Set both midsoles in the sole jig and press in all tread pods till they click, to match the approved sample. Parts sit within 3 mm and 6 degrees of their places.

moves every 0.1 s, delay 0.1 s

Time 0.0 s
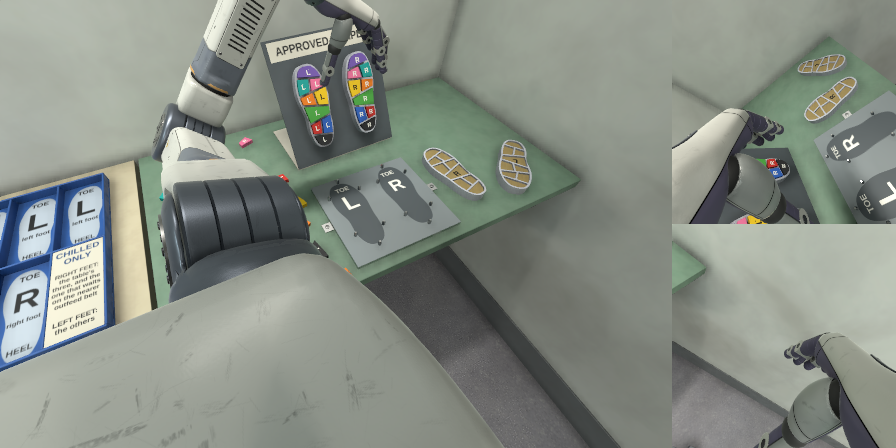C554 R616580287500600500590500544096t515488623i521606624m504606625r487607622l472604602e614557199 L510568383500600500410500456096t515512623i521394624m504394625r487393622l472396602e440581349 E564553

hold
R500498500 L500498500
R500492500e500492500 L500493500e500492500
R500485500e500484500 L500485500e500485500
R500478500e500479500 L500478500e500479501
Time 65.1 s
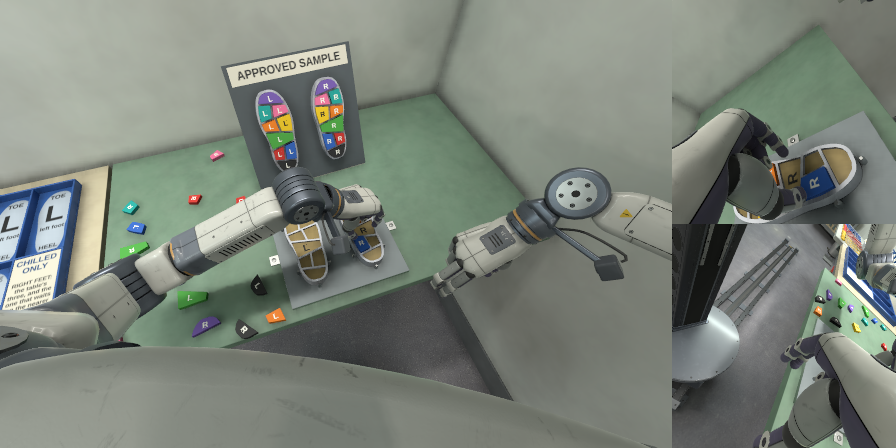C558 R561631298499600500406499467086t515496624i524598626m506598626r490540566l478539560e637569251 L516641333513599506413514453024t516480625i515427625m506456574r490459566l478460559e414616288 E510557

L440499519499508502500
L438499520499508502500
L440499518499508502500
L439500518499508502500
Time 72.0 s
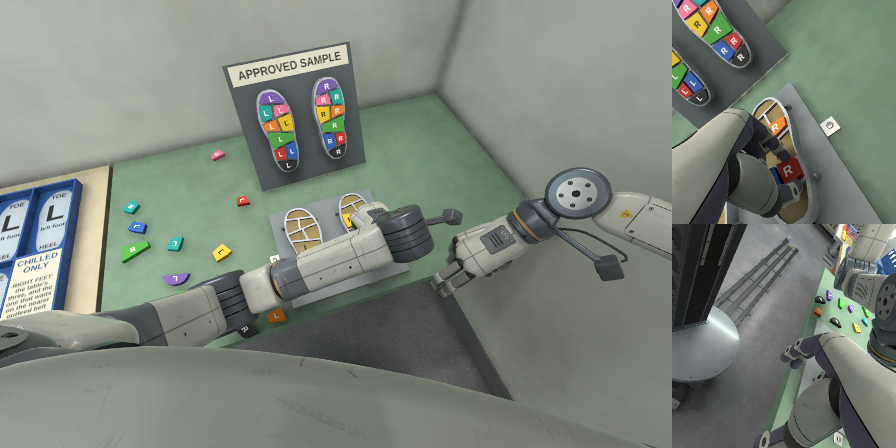C558 R562631299499600500406499467086t515496624i524598626m506598626r490540566l478539560e637569251 L524647330500600501530501404012t516472624i516435625m507455563r490457556l478458551e455625285 E510557

Lt500503500i500497500
hold
hold
L500499500t500501500i500499500m500501503r500501502l500501502
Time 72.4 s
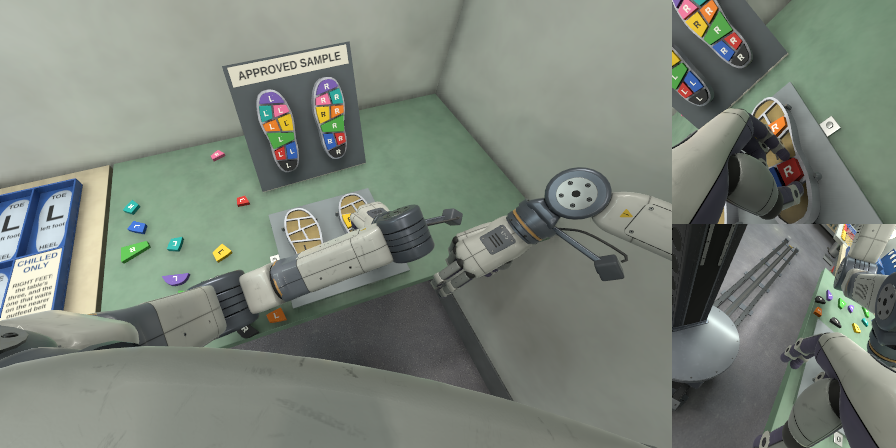C558 R562631299499600500406499467086t515496624i524598626m506598626r490540566l478539560e637569251 L524647330500600501530501404017t516475624i516432625m507455563r490457556l478458551e455625285 E510557

L500493500t500501500i500499500m500501506r500501504l501502503
L500487501i500499500r500503505l501502505
L498488504504500501500t500501500i500499500m500500506r500501506l500501503
L495494508509500503500m499500506
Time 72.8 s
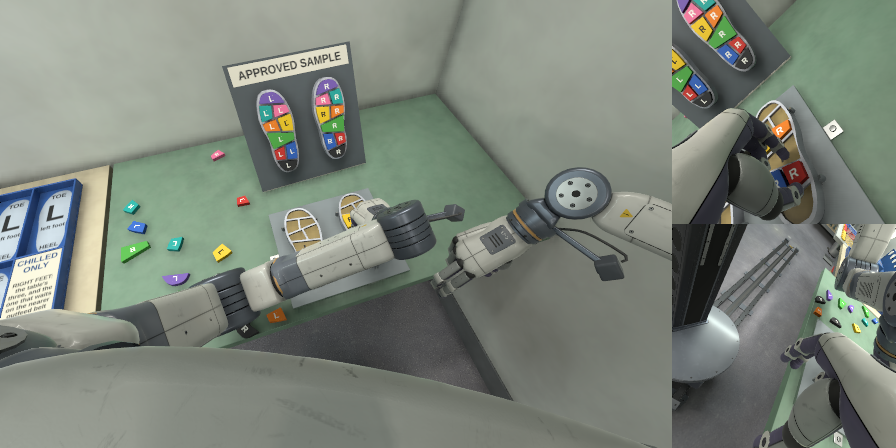C558 R562631299499600500406499466086t515496624i524598626m506598626r490540566l478539560e637569251 L523643331499600503530503405017t515476624i515431625m507456569r490460561l478461555e455624287 E510557

L493499510510500503500r500500504l500500502
L494502510509500503500
L497508506r500500502
L499513502m500500501l501500502
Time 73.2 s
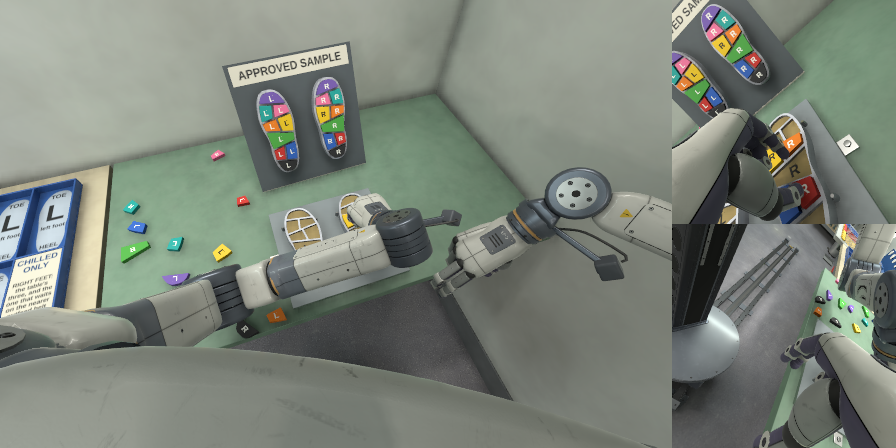C558 R562631299499600500406499466086t515496624i524598626m506598626r490540566l478539560e637569251 L521643335495599515529515406018t515476624i516430625m506456573r490460565l478461557e453624288 E510557

L500515500r500500501e495501497
L499519500t500502501e495502497
L498519502t501504502l500500501
hold
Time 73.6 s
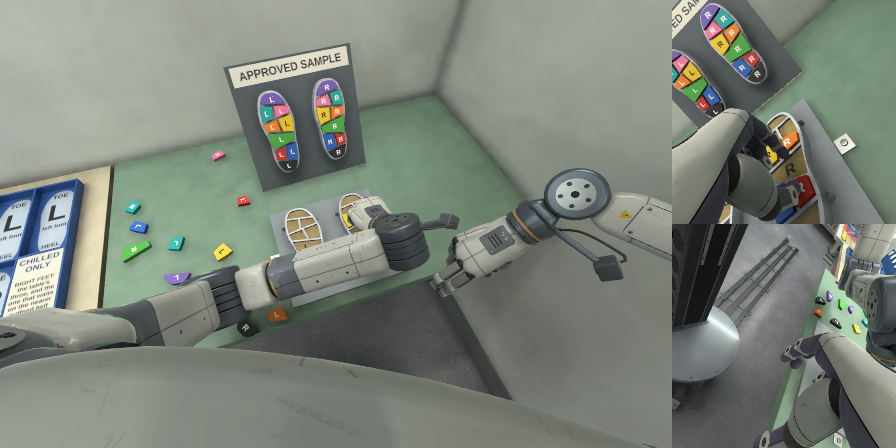C558 R562631299499600500406499466086t515496624i524598626m506598626r490540566l478539560e637569253 L522645336497599515529515406013t514471622i516430625m506456574r490460566l479461559e452624289 E510557

Lt502508503
Lt502510503
L497515502t502511503
L497504502t502513504
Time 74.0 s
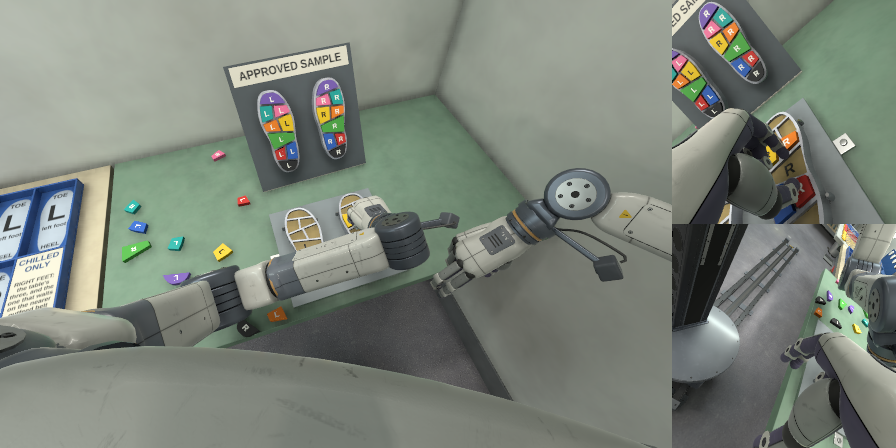C558 R562631299499600500406499466086t515496624i524598626m506598626r490540566l478539560e637569253 L522645336497599515529515406012t515470622i516430625m506456574r490460566l478461559e452624288 E510557

L496491502500499502500t502521503i500493500
L487486500500495501500t501536500i500481500
L474485498501489500500t500527498e495505491
L456491497500482499500t498509499i499488500e500520460
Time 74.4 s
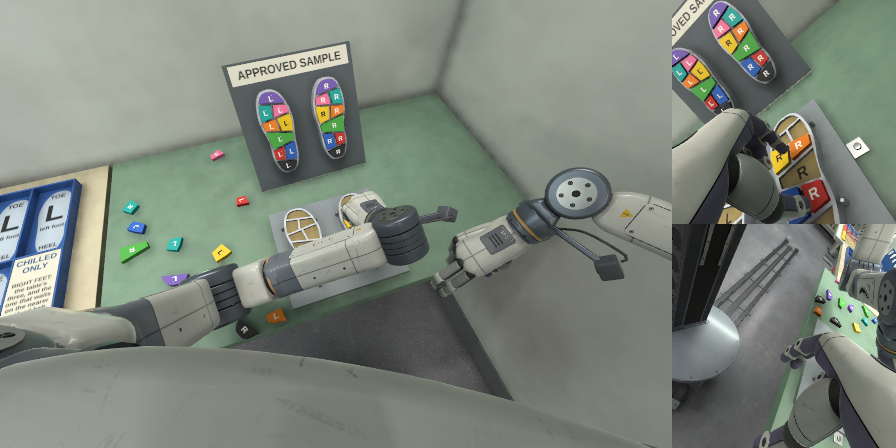C558 R562631298499600500406499467086t515496624i524598626m506598626r490540566l478539560e637569251 L517641335495599514534515407044t517496625i516418626m506456574r490460566l478461559e451624287 E510557

L442496497498478499500t498496500e506527439
L433500496498475500500t499493500e507522440
L431501496498474500500e506514451
L432501497498474500500e505508462
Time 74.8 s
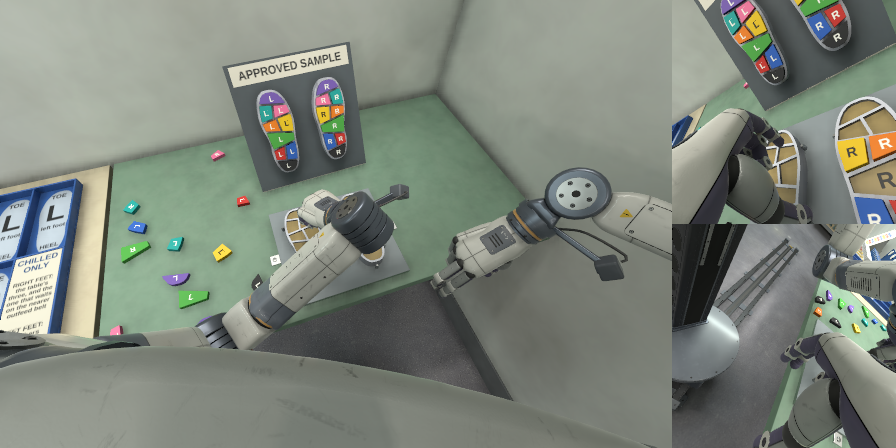C558 R562631299499600500406499467086t515496624i524598626m506598626r490540566l478539560e637569251 L492639334493599509562512423049t515497624i515411626m506456574r490460566l478461559e453633268 E510557

L432501497499474499500e505505471
L432501497499474499500e505503479
L433500497499475499500e505502487
L433500497499474499500e504501494
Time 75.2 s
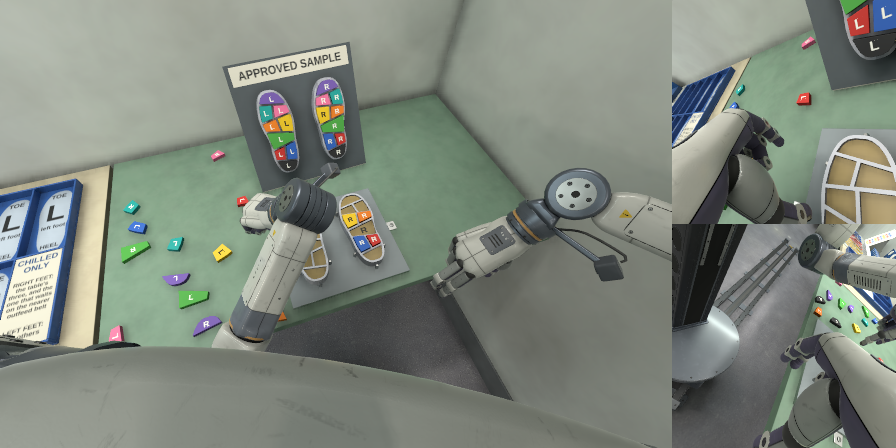C558 R562631299499600500406499467086t515496624i524598626m506598626r490540566l478539560e637569251 L460640332493600504589508455048t515496624i515411626m506456574r490460566l478461559e455636254 E510557

L433500497499474499500e503500501
L433500497500475499500e502499507
L431500497500474499500e500498513
L431500497500474498500e497497519
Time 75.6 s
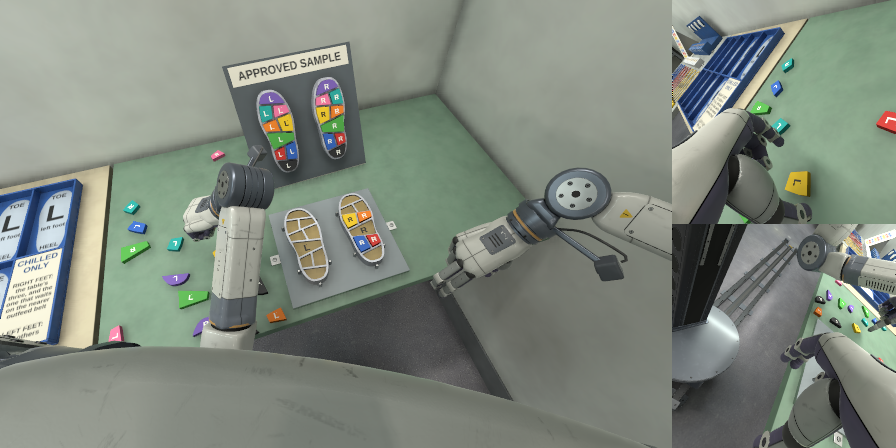C558 R562631299499600500406499467086t515496624i524598626m506598626r490540566l478539560e637569251 L431640330495600500599505491048t515497624i515411626m506456574r490460566l478461559e456635256 E510557

L433500497500475498500e493496524
L432500497500475499500e488495528
L433500498501475499500e488493532
L437501498501476499500e485491531
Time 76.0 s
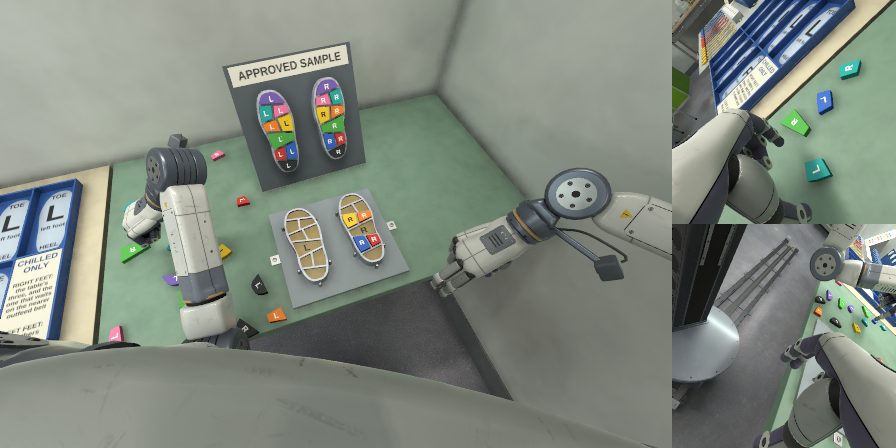C558 R562631299499600500406499467086t515496624i524598626m506598626r490540566l478539560e637569251 L403640328498600499596502528048t515497624i515411626m506456574r490460566l478461559e452633267 E510557

L444504498501479499500
L460507498501484499500
L477508499501490499500
L491505500500495500500
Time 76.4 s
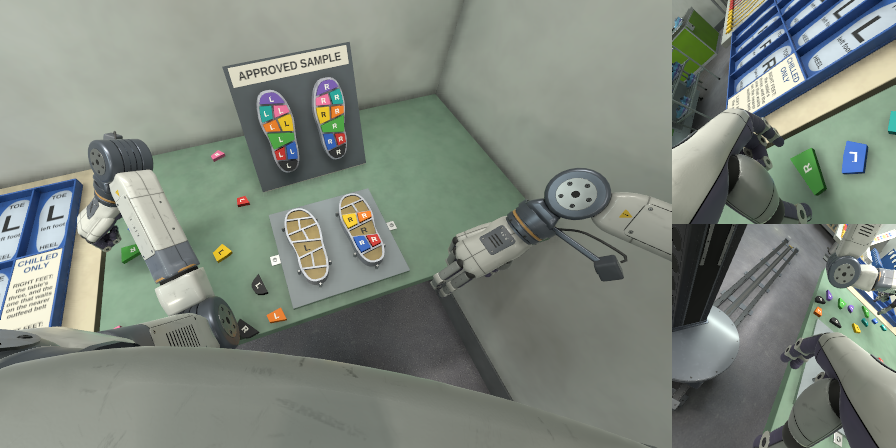C558 R562631299499600500406499467086t515496624i524598626m506598626r490540566l478539560e637569251 L386642327501600500587500549048t515497624i515411626m506456574r490460566l478461559e446630275 E510557

hold
hold
hold
L500511500501501501500
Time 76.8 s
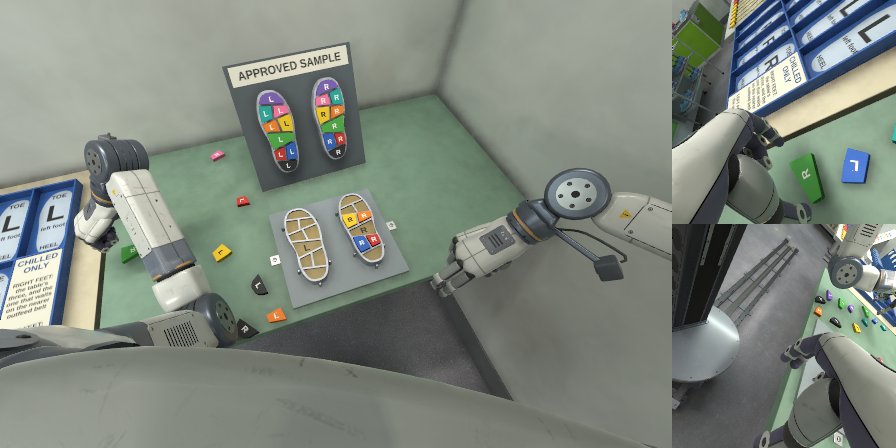C558 R562632299499600500406499467086t515496624i524598626m506598626r490540566l478539560e637569251 L384643327500600500586500551048t515497624i515411626m506456574r490460566l478461559e445630276 E510557

L500521500
L500523500500501500500
L500520501
L500514501
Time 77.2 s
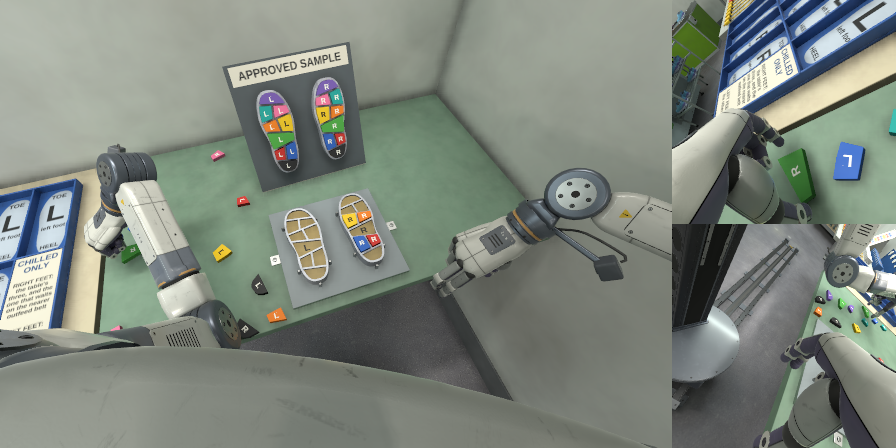C558 R562632299499600500406499466086t515496624i524598626m506598626r490540566l478539560e637569251 L384651327500600500587500550048t515497624i515411626m506456574r490460566l478461559e447631273 E510557

L500510500t499493500i500505500
Lt499487500i500511500
L500502499t500488500i501511500
Lt501498500i501502500
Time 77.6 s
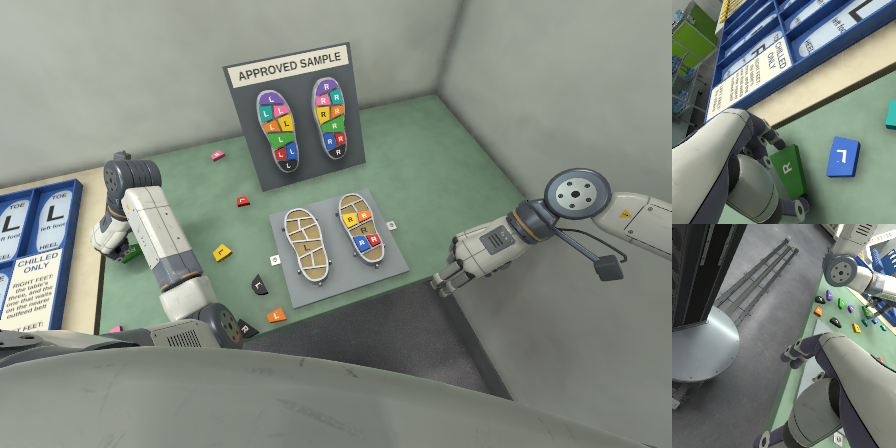C558 R562632299499600500406499466086t515496624i524598626m506598626r490540566l478539560e637569251 L384654327500600500587500550037t514489624i515417626m506456574r490460566l478461559e448632272 E510557

L500500500t501495500i501505500m500500498r500500498l501500499
Lt501490499i501509499m500500497r500500497l501500497
L500499500t500489499i500510499
L500492500t500488499i500512499m500500497r500500497l501500497
L501483500500501500500t500488499m500500497r500500497l501500498
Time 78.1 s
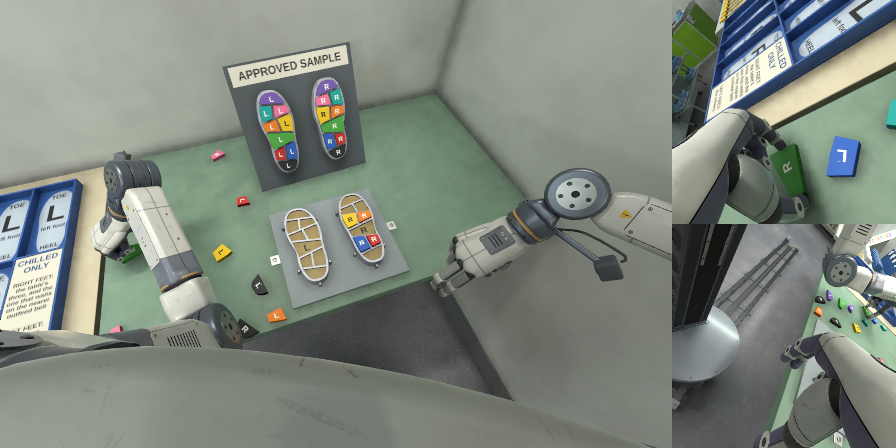C558 R562632299499600500406499466086t515496624i524598626m506598626r490540566l478539560e637569251 L384654327500600500587500550035t515487624i515418625m506456571r490460563l479461557e448631272 E510557

L504476501500509500500i501512499m500500497l500500498
L511474501500518500500m500500497r500500497l500500498e495504489
L529475502500529500500e501508477
L547480503500538500500m501500497r500499497l500499498e509509469
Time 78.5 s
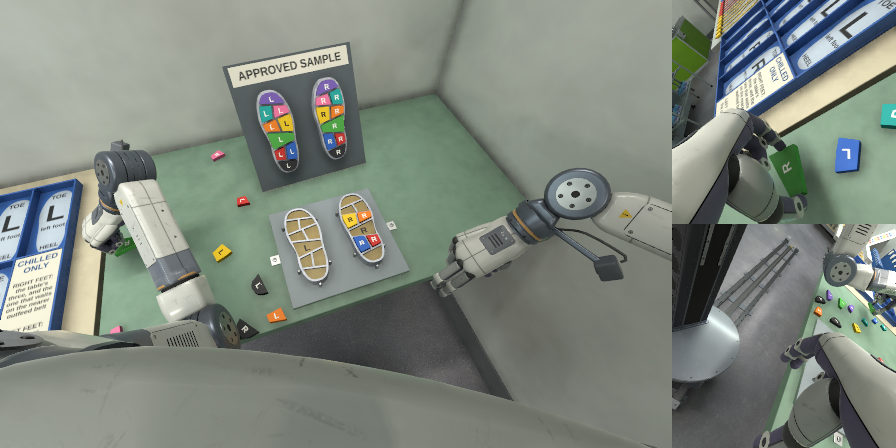C558 R562632299499600500406499466086t515496624i524598626m506598626r490540566l478539560e637569251 L388643327500600500594500533035t515487624i515419625m506456568r490460560l479460554e447633268 E510557

L557488504500542500500e512509463
L561495505500543500500m500500497r500499498l500499498e497508459
L561500505500542499500e489505461
L561501504500542499500e491503467
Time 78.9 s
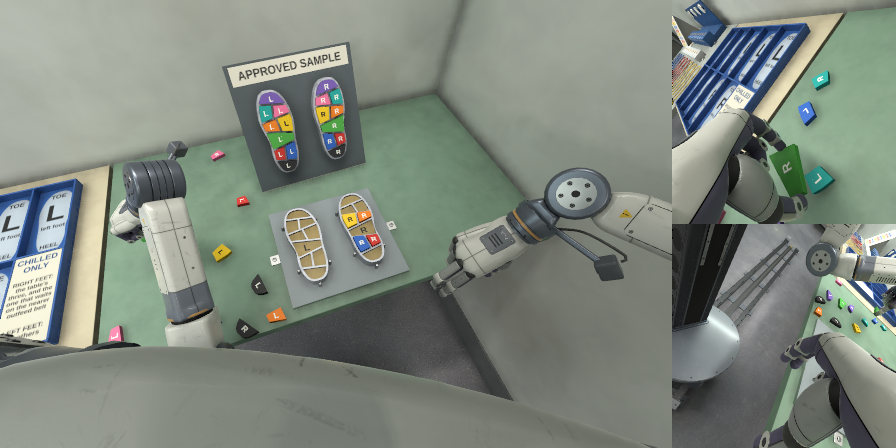C558 R561631299499600500406499466086t515496624i524598626m506598626r490540566l478539560e637569251 L412639329499600500596501472035t515487624i515419625m506456564r490459558l478459552e447636252 E510557

L561500505501542499500m500499499r500499499l500499499e480501474
L561500506501542499500e455497485
L561501506500543499500e445493497
L561502505499543499500t501488499r499499499e460493505
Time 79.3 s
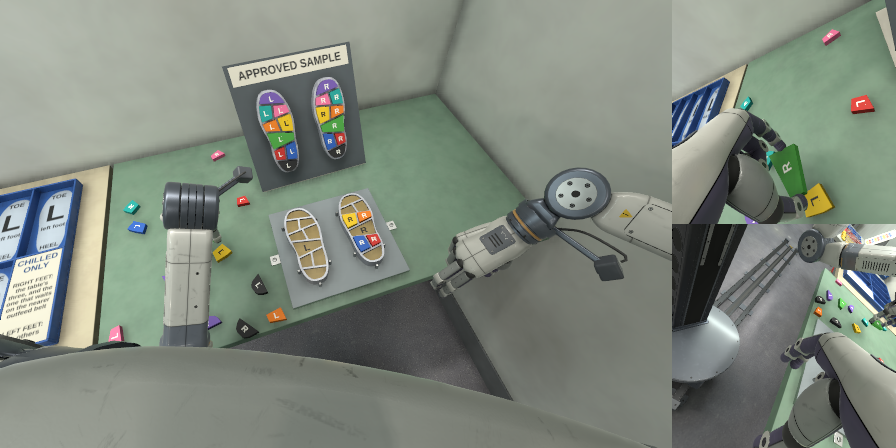C558 R562631299499600500406499466086t515496624i524598626m506598626r490540566l478539560e637569252 L435639332499600501568501427035t515487624i515419625m506455563r490459557l478459551e438636245 E510557

L561501505499542499500e479495510
L562500505500542499500e489496516
L562500506500543499500
L561501506500543499500
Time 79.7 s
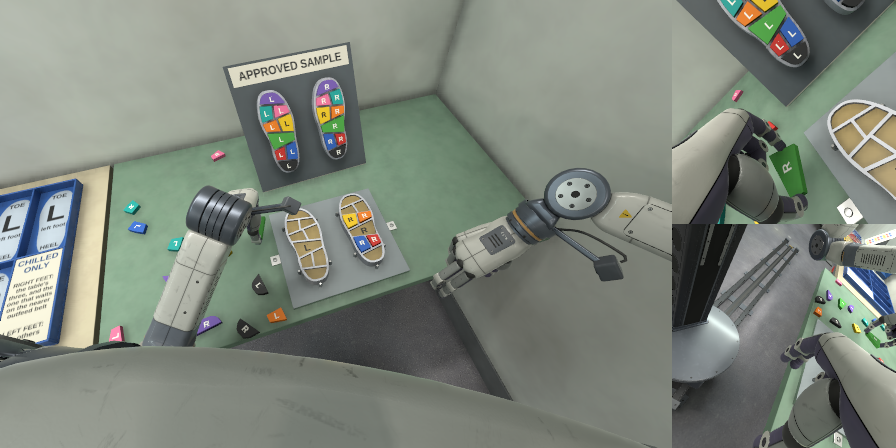C558 R562632299499600500406499466086t515496624i524598626m506598626r490540566l478539560e637569251 L465639333499600500504500400035t515487624i515419625m506455563r490458556l478458551e426633251 E510557

L561500507500543499500
L560500507500542498500
L561500507500542499500
L561501506500542499500
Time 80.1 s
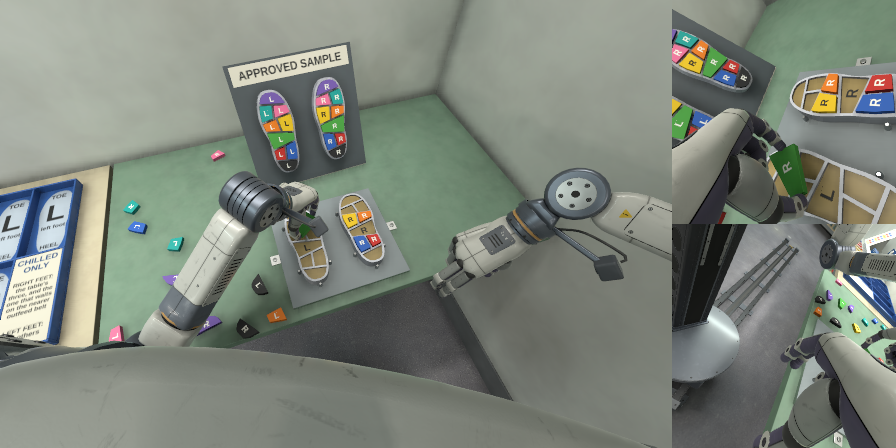C558 R562631299499600500406499466086t515496624i524598626m506598626r490540566l478539560e637569251 L491639335500600500443500418035t515487624i515419625m506455563r490458556l478458551e428631267 E510557

L556503506500539499500
L549505506500534499500
L535507505500526499500
L518508504499516499500
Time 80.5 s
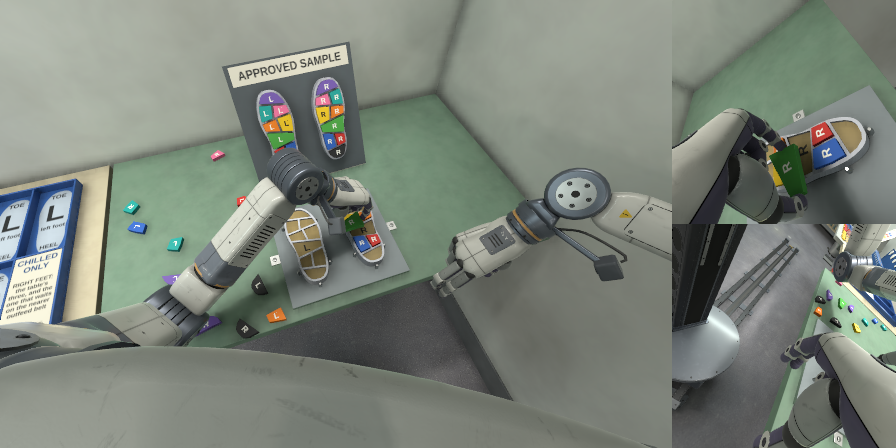C558 R562631299499600500406499466086t515496624i524598626m506598626r490540566l478539560e637569251 L512641336499600500411500455035t515487624i515419625m506455563r490458556l478458551e434627280 E510557

L507506503499507499500
hold
hold
hold
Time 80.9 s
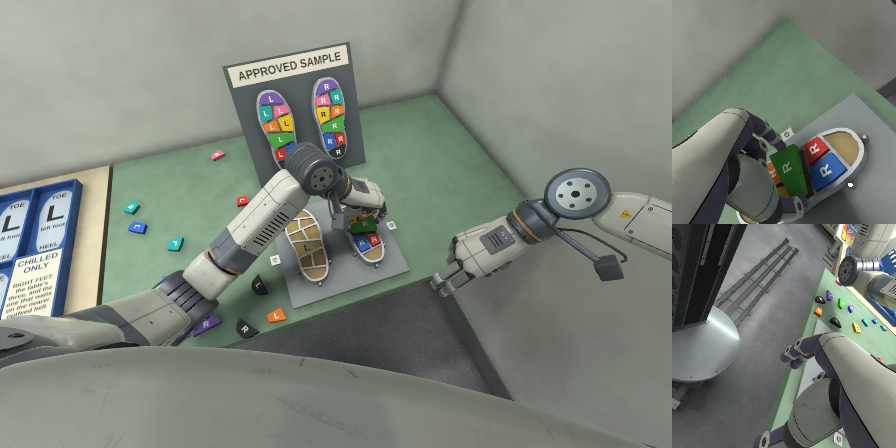C558 R562631299499600500406499466086t515496624i524598626m506598626r490540566l478539560e637569251 L517643337500600499405500469036t515487624i515418625m506455563r490458556l478458551e436625284 E510557

hold
hold
L500504500501500499500
L500508500501501499500
L500509500
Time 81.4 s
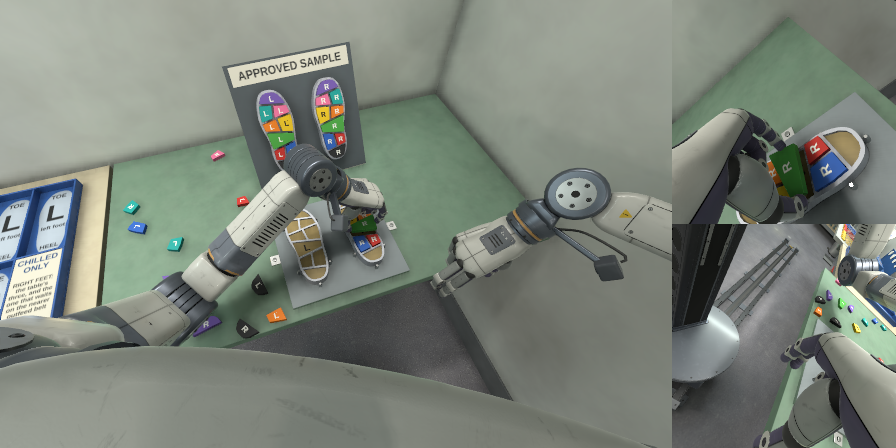C558 R562631299499600500406499466086t515496624i524598626m506598626r490540566l478539560e637569251 L517644337501600500405501469036t515488624i515418625m506455563r490458556l478458551e436626283 E510557

L500507500
L500505500e502503496
L500504500t501491499i501509499r500499500
Lt500497500i500503500r500499500
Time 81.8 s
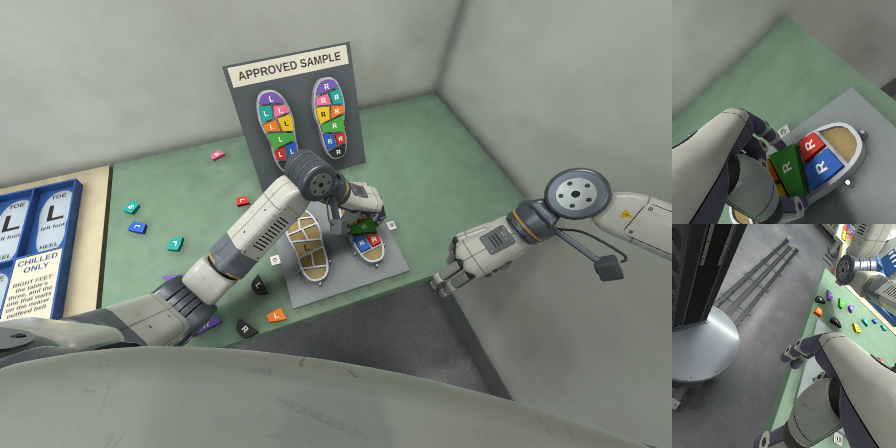C558 R562631299499600500406499466086t515496624i524598626m506598626r490540566l478539560e637569251 L517647337501600500405501469036t515488624i515418625m506455563r490458556l478458551e436627282 E510557

Lt500501500i500499500r500501500
Lt499503500i500497500r500501500
Lt499504500i500496500
hold
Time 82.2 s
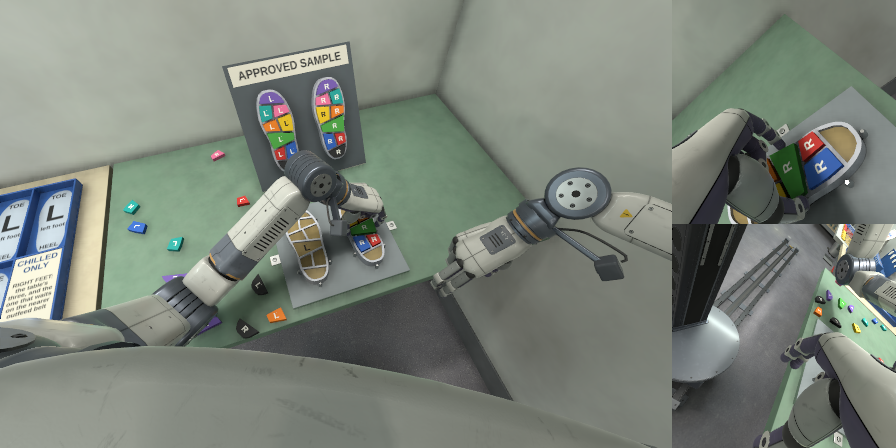C558 R562631299499600500406499466086t515496624i524598626m506598626r490540566l478539560e637569251 L517647337501600500405501469040t515490624i515416625m506455563r490458556l478458551e436627281 E510557

Lt500502500i500499500m500501503r500501502l500501501
Lm500501506r500501506l501503503
L500499500l501502505
L500493500m500500506
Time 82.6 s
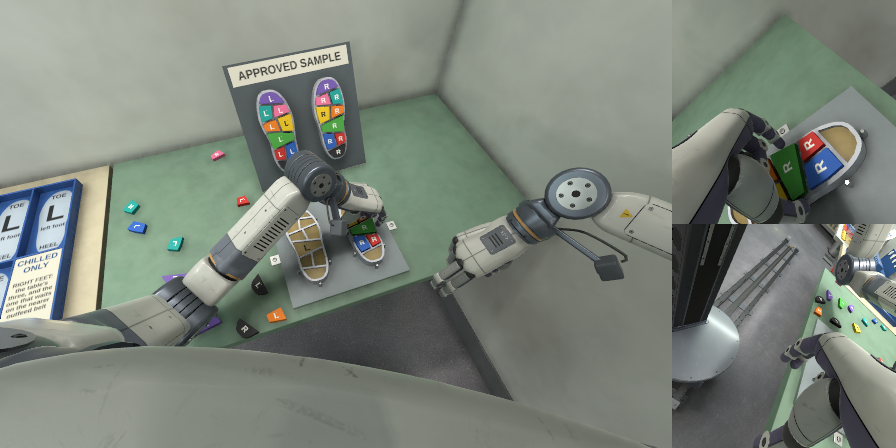C558 R562631299499600500406499467086t515496624i524598626m506598626r490540566l478539560e637569251 L517647337501600500405501469043t515493624i515414625m506456568r490459561l479461554e436627281 E510557

L502487501m500500505r500500502l500500502
L509488505501500497500m500500505r500500502l500500502
L517493508502500495500r500500502
L522499509502500495500r500500502e509497507
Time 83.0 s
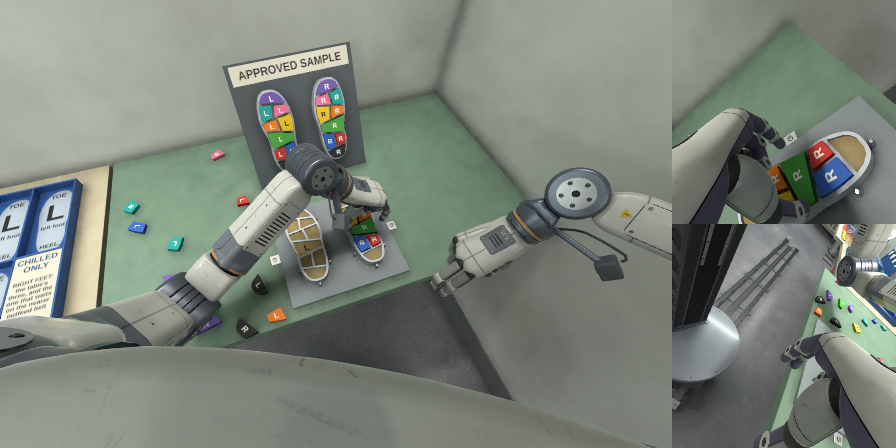C558 R562631299499600500406499467086t515496624i524598626m506598626r490540566l478539560e637569251 L521643339505600502405505469043t515493624i515414625m506456574r490459564l478461557e438626284 E510557

L522502509502500495500r500500502l501500502e505494511
L513508507e500496506
L504513502
L500514500l500500501
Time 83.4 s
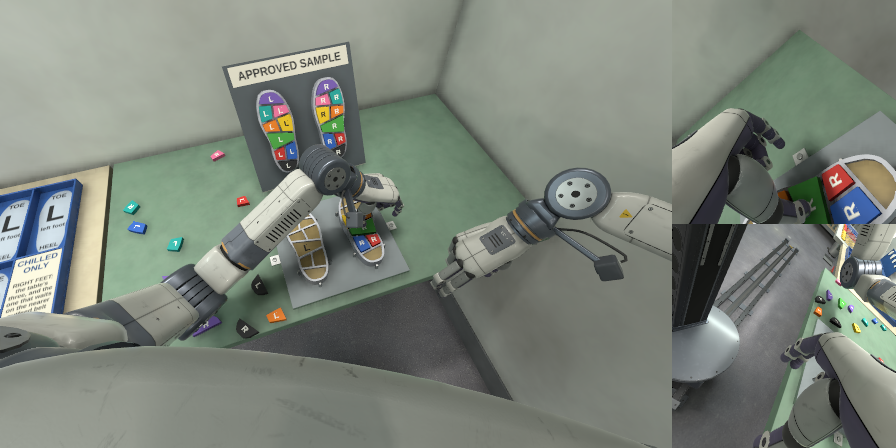C558 R562632299499600500406499466086t515496624i524598626m506598626r490540566l478539560e637569251 L527644342509600503405510469044t515494624i515414625m506456574r490459565l479461559e440625286 E510557

L499519499
L499520500
L498519500t501497501
hold
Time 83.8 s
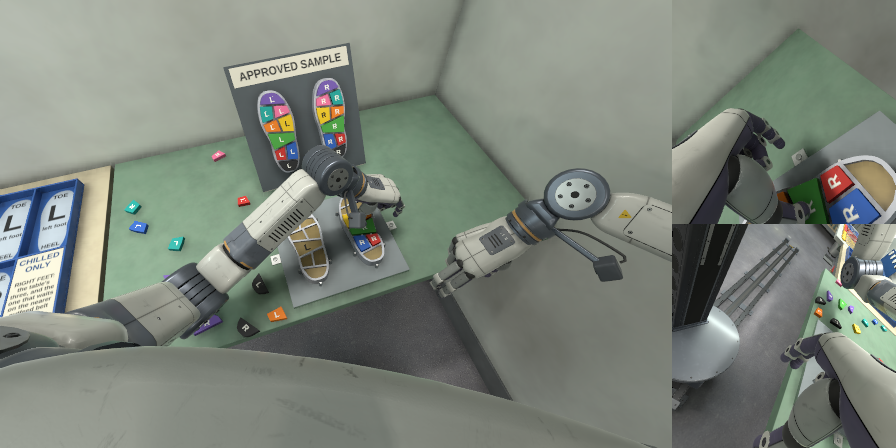C558 R562632299499600500406499466086t515496624i524598626m506598626r490540566l478539560e637569253 L528645343507600504405508469044t514495624i515414625m506456574r490459566l479461559e441624288 E510557

hold
L498505500t501496501
L496492498t500493501i500505500
L490486493500504497500t501498500i500502500
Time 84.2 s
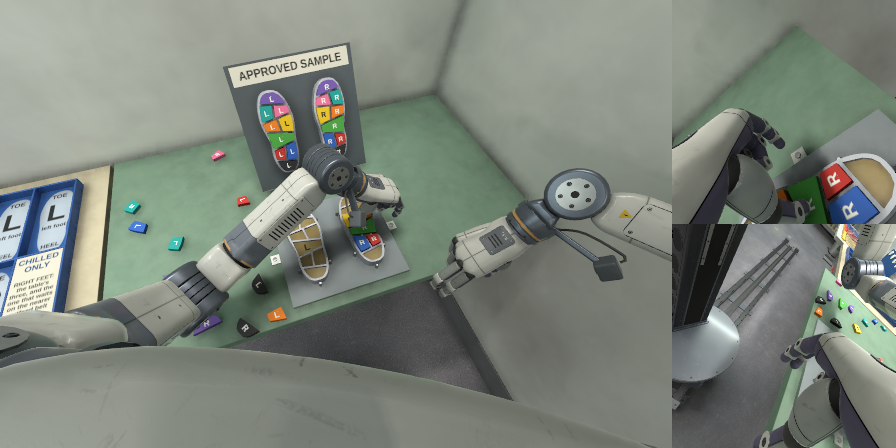C558 R562632299499600500406499466086t515496624i524598626m506598626r490540566l478539560e637569251 L527644342507600503405507469040t515491625i515415625m506456574r490459566l479461559e440624287 E510557

L479486483500509498500t500495500i500506500m500500499r500500499l500500499
L465491470500515500500t501491499i501510499m500500497r500500497l501500497
L454496461500520501500t500499500i500502500m500501500r500500501l500500501
L449499459500521502500i500498500m500500501
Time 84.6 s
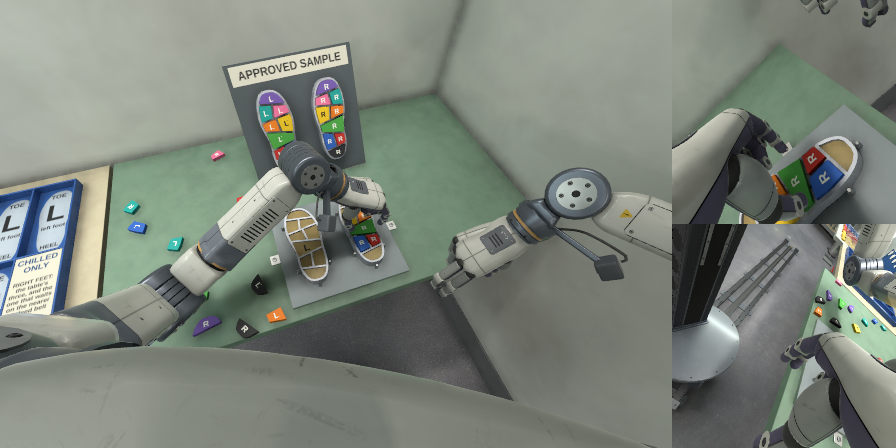C558 R562631299499600500406499467086t515496624i524598626m506598626r490540566l478539560e637569252 L513640331508600502401508489029t516484624i515424625m506456572r490459564l479461558e425623284 E510557

L449500458499521502500r500500502l500500502e452492479
L449500457499522502500e454489478
L448500457500522502500
L449500458500521502500
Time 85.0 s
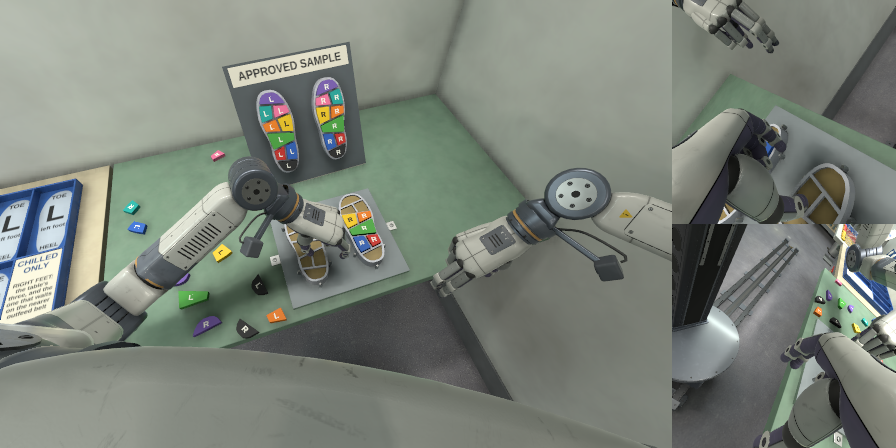C558 R562631299499600500406499467086t515496624i524598626m506598626r490540566l478539560e637569251 L491639312505600500402505520035t515488624i515419625m506456574r490459566l479461560e405618274 E510557

L448501457500522503500
L449501457500522503500
L449501458500521502500e457467472
L452502460500520502500
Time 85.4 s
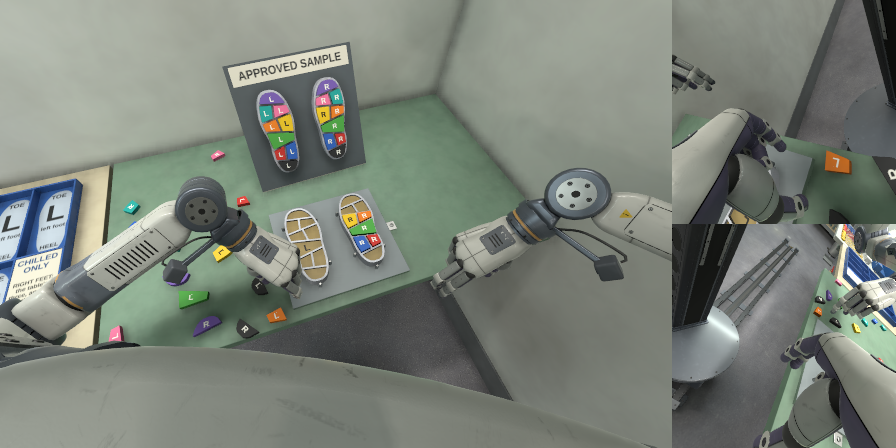C558 R562631299499600500406499467086t515496624i524598626m506598626r490540566l478539560e637569251 L473640296503600500411502546035t515488624i515419625m506456574r490459566l479461560e389609266 E510557

L457505464500519502500
L470508475500514502500
L483509487500508501500
L492506495
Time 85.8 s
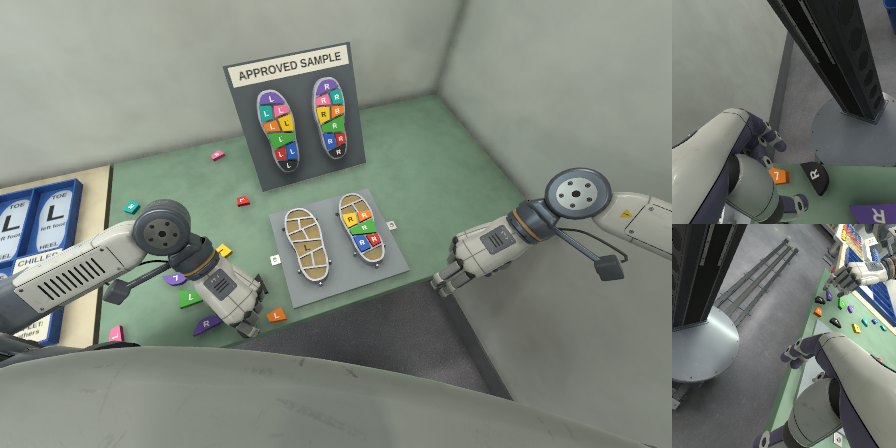C558 R562631299499600500406499467086t515496624i524598626m506598626r490540566l478539560e637569251 L457642283501600501425500566035t515488624i515419625m506456574r490459566l479461560e374593255 E510557

L497502499499501501500
hold
L500500500
L500502500
